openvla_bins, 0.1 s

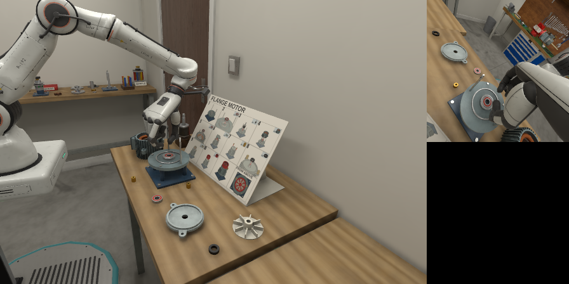R -180 16 909, -5 91 41, -60 30 -75, 12, tips 24 42 154, 26 89 156, 9 62 101, -14 58 90, -30 57 79. Base. Camera 512, 3 -91 -41

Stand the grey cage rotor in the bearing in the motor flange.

129 114 123 129 125 127 44 128 128 127 128 128 128 128 128 130 128 128 131 128 128 129 128 128 128
